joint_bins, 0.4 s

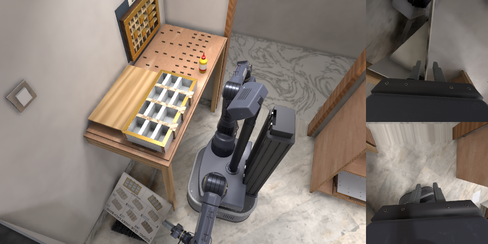R joints 99 -22 3 109 -18 71 9, -28 -495 618, -34 -3 -94, -93 16 33, 31. L joints 88 92 7 80 72 82 -69, 323 384 162, 95 -31 5, 11 49 86, 31. Torso joints 28. Base. Camera 85 693 1879, 16 -54 -83, -96 -27 -2

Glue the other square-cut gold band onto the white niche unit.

128 128 128 128 128 128 128 72 125 128 130 129 130 125 127 71 128 128 128 128
